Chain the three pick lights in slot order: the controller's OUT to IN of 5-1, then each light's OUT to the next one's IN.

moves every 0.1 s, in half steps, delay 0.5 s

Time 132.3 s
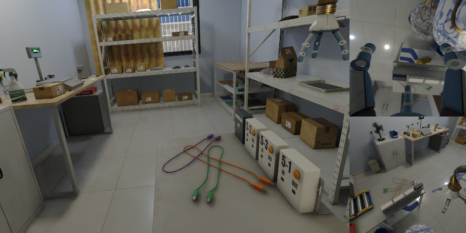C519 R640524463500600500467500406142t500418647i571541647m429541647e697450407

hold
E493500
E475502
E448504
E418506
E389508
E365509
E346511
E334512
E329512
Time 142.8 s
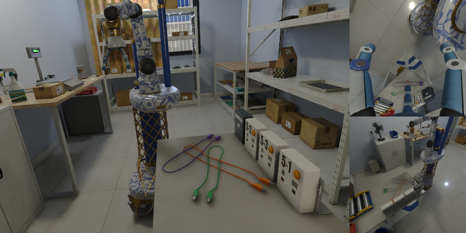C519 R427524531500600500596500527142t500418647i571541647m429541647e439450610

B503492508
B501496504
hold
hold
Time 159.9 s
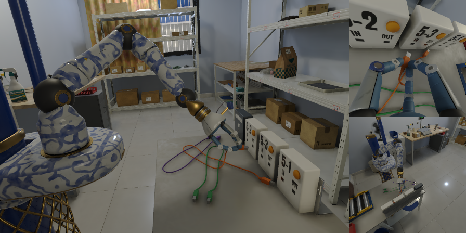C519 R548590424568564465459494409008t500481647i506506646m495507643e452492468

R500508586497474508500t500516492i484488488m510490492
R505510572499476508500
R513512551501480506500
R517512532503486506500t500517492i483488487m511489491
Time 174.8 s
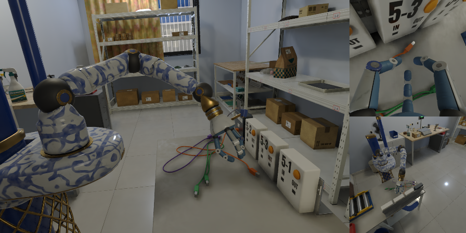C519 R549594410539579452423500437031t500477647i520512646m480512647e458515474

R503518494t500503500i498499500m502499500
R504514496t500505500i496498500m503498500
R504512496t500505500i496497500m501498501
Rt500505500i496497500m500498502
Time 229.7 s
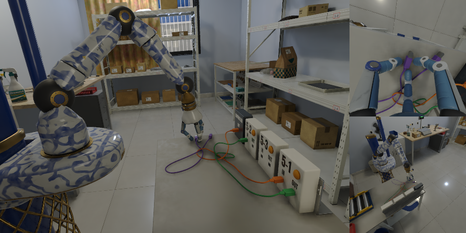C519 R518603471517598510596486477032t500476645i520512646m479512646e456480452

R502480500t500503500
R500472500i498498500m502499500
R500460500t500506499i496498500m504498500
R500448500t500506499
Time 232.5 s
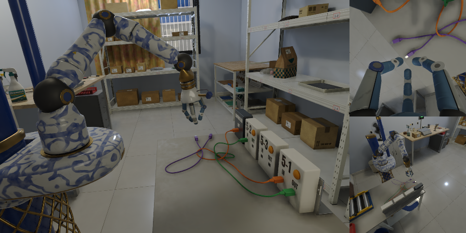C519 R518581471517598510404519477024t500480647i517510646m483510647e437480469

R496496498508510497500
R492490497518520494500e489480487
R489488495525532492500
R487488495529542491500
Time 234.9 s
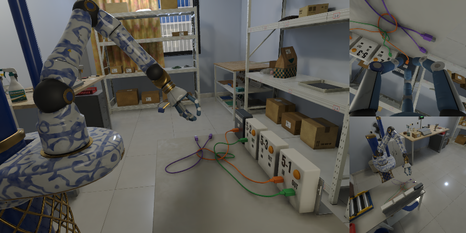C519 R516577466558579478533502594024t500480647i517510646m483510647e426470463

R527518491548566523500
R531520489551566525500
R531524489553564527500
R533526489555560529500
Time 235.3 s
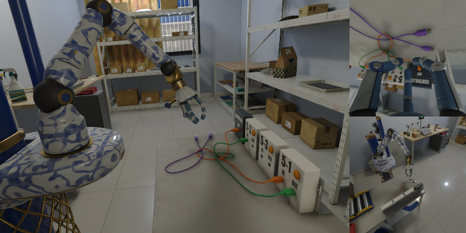C519 R520580465537590476574487566024t500480647i517510646m483510647e440471457

R535528489557556529500
R535530487557556527500
R531528489550546523500
R527526491542536518500
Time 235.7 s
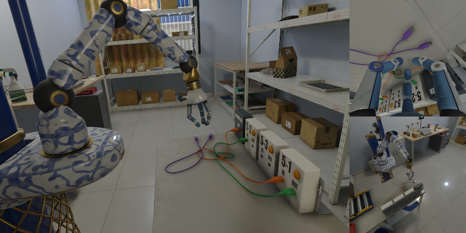C519 R526585465510600502599490513024t500480647i517510646m483510647e456474445

R521524492533526513500
R517520492525518508500
R510512495
R502506498504502502500
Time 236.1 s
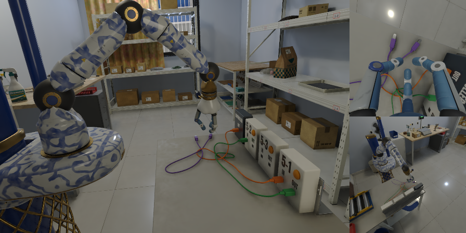C519 R532590464498594534597509479024t500480647i517510646m483510647e470481428

hold
R500500498
R500500504
R504500520500498498500
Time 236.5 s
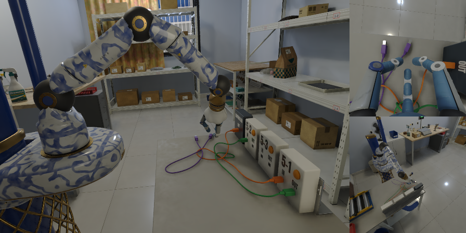C519 R535593464498586550593521468024t500480647i517510646m483510647e476487420

R509504535500496498500
R512520545498494500500
R512534543498494500500
R507534527500496498500
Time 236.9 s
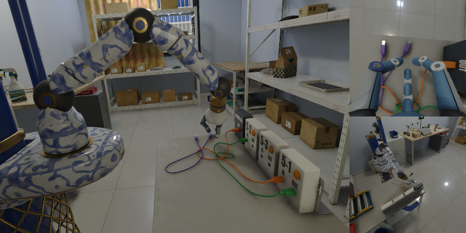C519 R535594464498586551592521468024t500480647i517510646m483510647e476487419

R503524510
R500518500
R500518500
hold
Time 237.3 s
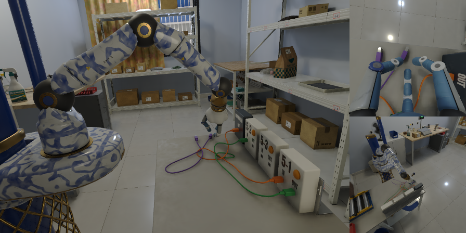C519 R538598472496587550594521471024t500480647i517510646m483510647e479493424

R500514500
hold
hold
R494512501
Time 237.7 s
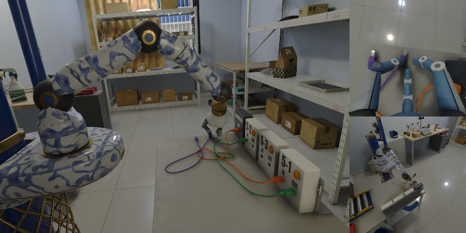C519 R538601474496586550594520472024t500480646i517510646m483510647e480496425

R488512503
R484512504
R482512504498500496500t500497502
R484512504499500492500
R482512504501500490500i498499500m502498500
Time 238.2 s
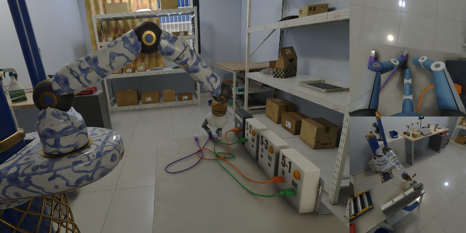C519 R538601474496586551594521472024t500480646i517510646m483510647e480496425

R484512504505502487500t500501500i496498501m502498501
R484512504509502487500t500501499i496498500m501498501e499490474
R486512501515502487500i496497500m495501502e505500453
R488512501521502488500i495497500e512512435
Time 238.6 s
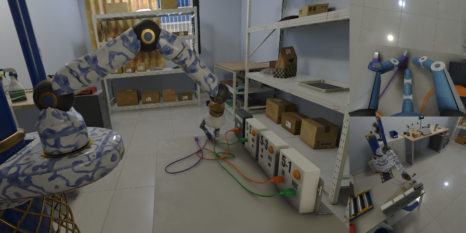C519 R535602474497586550594519472024t500479647i517510646m484510646e479493424

R492512499521502490500e515522426
R494514501522502494500i495497500e517530430
R496516502518502496500t500503499i496498498m494498503e514532442
R496514504514500499500t500508497i491495494m498495500
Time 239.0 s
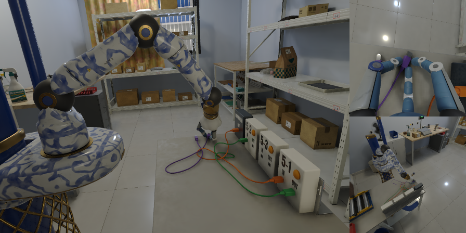C519 R532603475505584554595512472016t500479647i514508647m493507644e478491418

R496514504t500513495i485492490m503492498
R499510506506500501500t500514494i484491489m503492497
R499502506t500514494i483491490
R499492506
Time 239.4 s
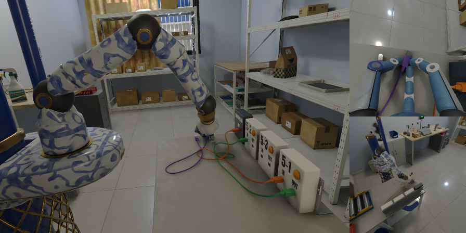C519 R532604474512575565595509471013t500478647i511506648m497508642e481494405

R498480504
R498470502t500512495i487493492m502494498
R500464500t500510496i490494494m501495499
R500468500
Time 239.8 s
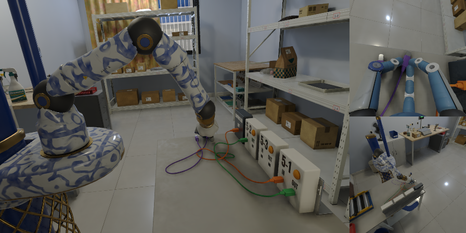C519 R532604474514572568595509471009t500480646i510505646m500506641e481495403

R500478500m503495498
Rt500510496i491493494
hold
hold
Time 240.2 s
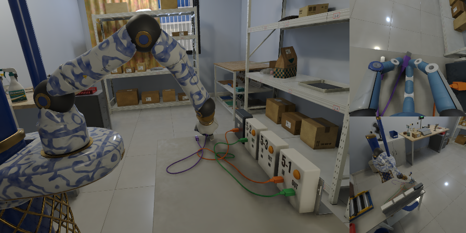C519 R531599475513572569595510472008t500480647i508505646m497506642e479492403

R500494498496508502500t500514494i486490490m508493494
R500486498492518505500t500516493i484489489m510492493
R498478496488526505500i484489488m511492492
R499476492486532505500i483488488
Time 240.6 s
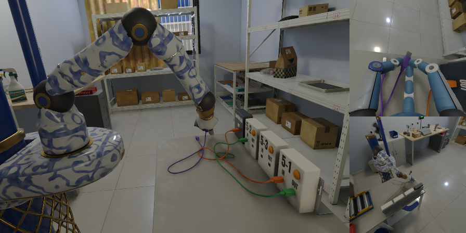C519 R531596475513572569595510472009t500480647i508506646m497506642e478490404

R503476488486534503500t500517492i482488487m511491492
R504476482484536504500i482487487m509490493
R506476475484536502500t499516493i483488488m507490494
R507478469484536500500t499517492i482487487m509490493
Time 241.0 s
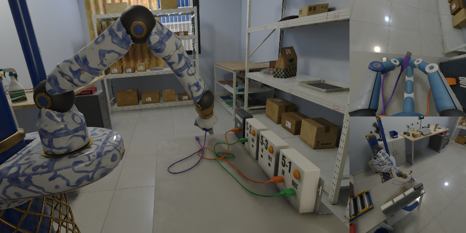C519 R531594475517574565592511463008t500481647i508506646m498506642e475485406

R510480459484538498500t499516492i483488488m508491494
R511482453482538496500t499518491i481486486m510490492
R515486444483536494500t499520490i479485484m513488490
R520488436485536491500t499522488i477484481m515487487
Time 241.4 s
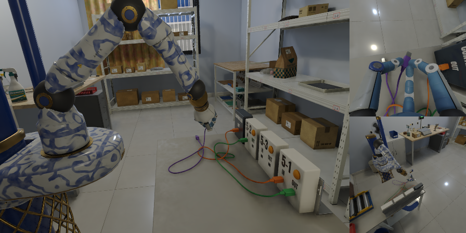C519 R532589471529581551580509441008t500481647i508505646m498506642e467476414

R523496425487536489500t499520490i480485484m512489490
R526502419488536485500t499521489i478484482m513488489
R530512411492536485500t499520490i480485484m512489490
R535516406498536482500t499518491i482486486m510490492
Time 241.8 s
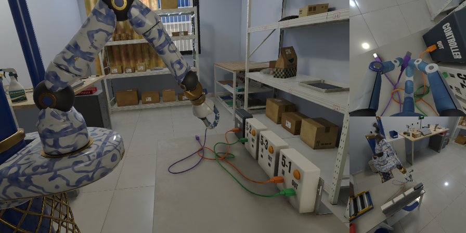C519 R535585462542585532562499421008t500481647i508505646m498506642e460469422

R536522418506532483500t499516492i484487488m508491494
R536526432513528485500t499516492
R531528451517522490500
R527528469518518494500t499516492
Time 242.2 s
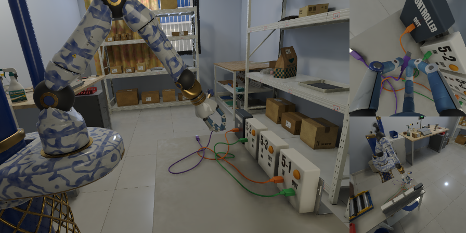C519 R541585446555583512539488409007t500481647i508505646m498506642e461470416

R521524484516514496500t499516492i485487488
R513520493514510499500t499516492
R508510497t499516492
Rt499516492
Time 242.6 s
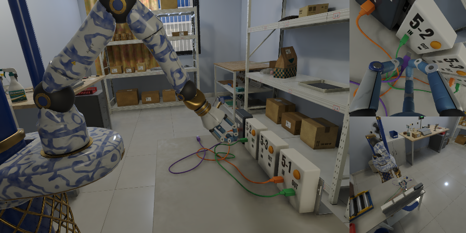C519 R548590429565576503516490402008t500480647i508505646m498506642e468477400

hold
hold
R506500503502502498500
R515500505504504496500
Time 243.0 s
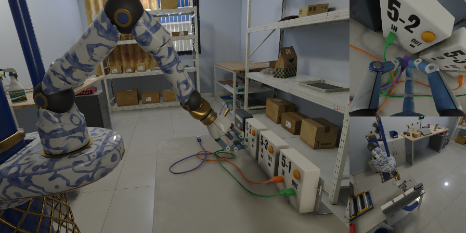C519 R552594426566575505506501400008t500480647i508505646m498506642e471482394

R516500502504504496500
R514498501t499516492i485486488m509492493
R512498501
R510500501
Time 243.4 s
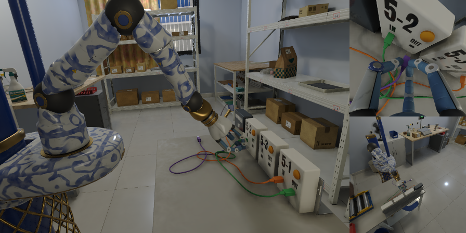C519 R553594426567574505506501400008t500480647i508505646m498506642e472483394

R510500501
R510500501
R508500501
Rt499518491i483484486m511490491
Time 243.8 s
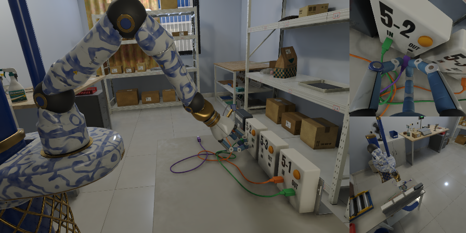C519 R556594427568573505504503400008t500480647i508505646m498506642e473485394

Rt499520490i481483484m512488490
Rt499522488i479481481m514487488
Rt499522488
Rt499526486i475479477m518485484
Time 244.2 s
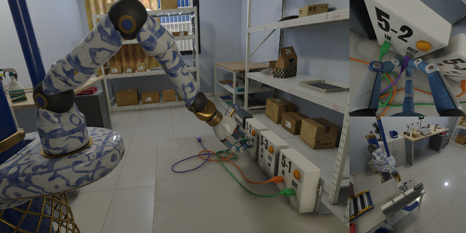C519 R558594427568573505504503400008t500480647i508505646m498506642e473485395

R508500501500500498500t499532480i468476466m525481475
R514500503499500494500t499533479i467475464m525481473
R520504502501500494500t499533478i464479462
R522506502501500494500t499533479m525480473
R524506502t499532479
R526506503i465478463
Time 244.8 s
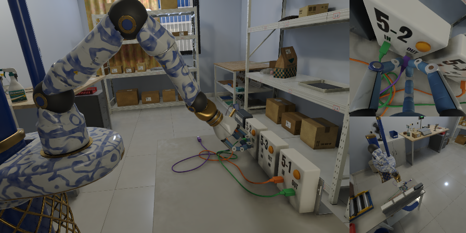C519 R558594427568573505504503400007t500481646i508505646m498506641e473485395

R524506502
R516504500
R508502499
R500500500
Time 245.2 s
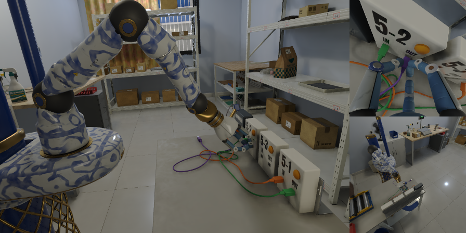C519 R560594427571570505504503400007t500482645i507506646m498507641e475488393

R498498500
hold
hold
R500500500t500530481i466478466m524480475
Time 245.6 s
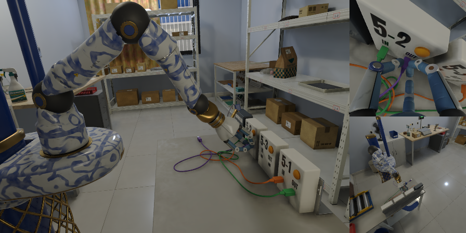C519 R561595427571570505504503400007t500482645i507506646m498507641e475488393

R498500500t500525486i471482475m521484481
Rt500509496i489493493m508494494
R498500500t500499500i500500499m499500500
R498500500t500499500i501501500m499500500
R498500500t500499499m498500500
Rt500499499i500501499m498500500
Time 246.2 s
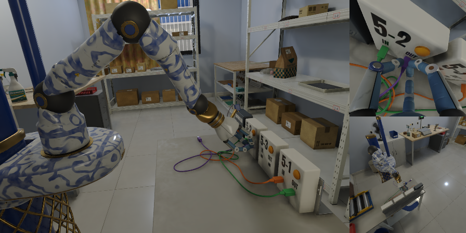C519 R560595427571570505504503400007t500482645i507506646m498507641e475488393

Rt500495499i505503499m492503501
Rt500491501i510505500m486504504
Rt500494501i510504500m484504504
Rt500498501
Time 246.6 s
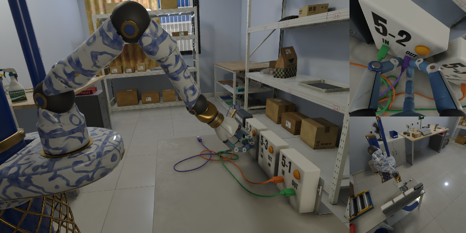C519 R560595427571570505504503400012t500479646i510508647m497508642e475487393

Rt500502501i505501501
Rt500503500i505501501m497500501
hold
Ri506502502
Ri506502502
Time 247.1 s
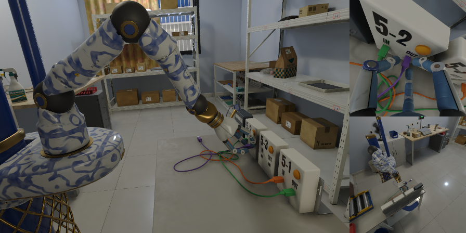C519 R560595427571570505504503400031t500472646i518511646m483512645e474487393

R498500500i507502502
R496498498
R492490499i507502502
R490480499500498500500
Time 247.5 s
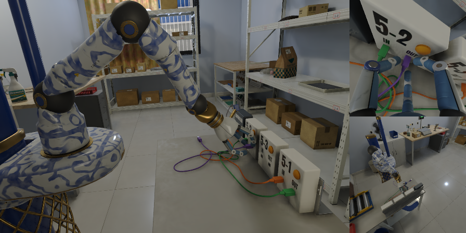C519 R560595427571570505504503400032t500475646i519512645m479512646e474487393

R490474499496492502500
R490470499493484507500i499500500
R488466503491478509500i496499499
R486462505491472511500t500502500i495498499m502499500
R483462508491468513500t500504500i494497499m504498500
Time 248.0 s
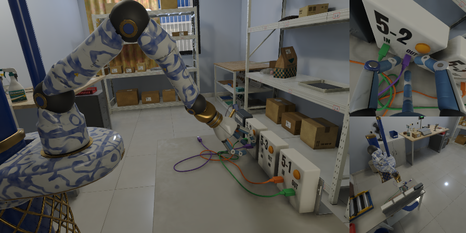C519 R558593427571570505504503400036t500475646i524513647m478512646e473485392

R481462510493466513500i495497499m504498500
R481464514493466513500t500500501i499499500m501500500
R481468516493464515500t500507498i490495496m509494496
R480472520495464513500t500502500i498499500m501499500
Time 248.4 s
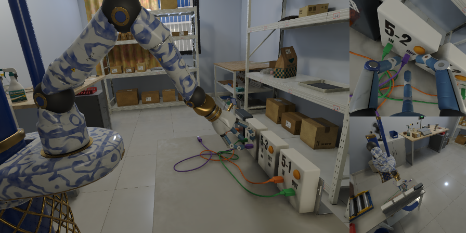C519 R556587427567573510517499401035t500475646i524513647m479512646e467477396

R478478520495466513500t500506498i493496497m507496497
R478480522497466512500t500498501i503502502m497502502
R478484526497464512500
R478488526497464512500
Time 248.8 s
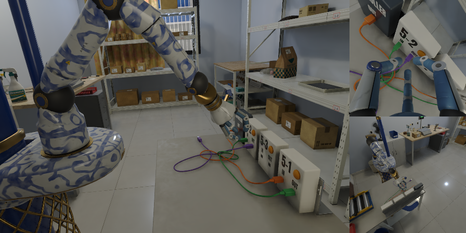C519 R551579431555580523544496410025t500479646i518510646m483510646e462470402

R478492526499464510500
R479496530499464510500
R477498530499464510500
R475504533499464510500
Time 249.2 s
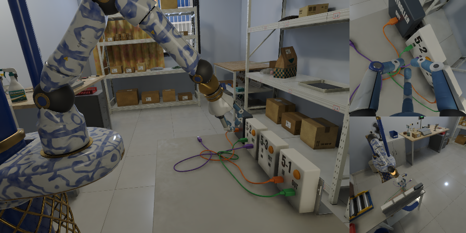C519 R546575435543585532563498422019t500482646i515509645m486508645e459468404

R477508532501462510500
R479510532501462510500
R479514532501464510500
R477520534501464508500
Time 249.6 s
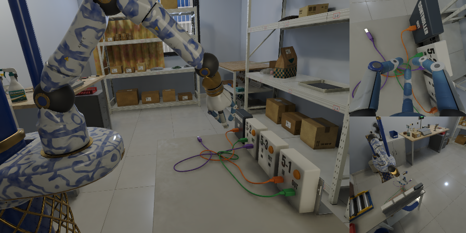C519 R541573441527588539581502441024t500480646i517510647m483510647e461470404

R477524534501462508500
R479530532501462508500
R481536530501464508500
R483542528503466508500
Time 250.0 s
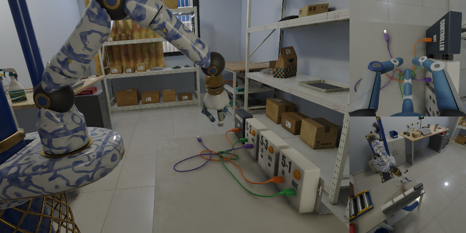C519 R536575448509589544593508465024t500480646i517510647m483510647e466474404

R485546528503466508500
R488548521503470506500
R491546515503474506500
R495542511503480506500
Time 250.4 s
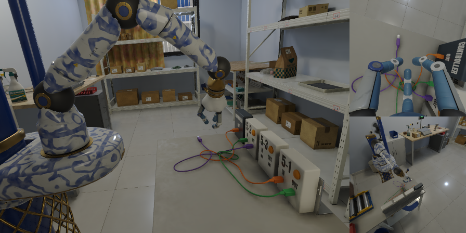C519 R531581455492589545599513491024t500480646i517510647m483510647e472481406

R497536506503484506500
R498522502
hold
R500500500
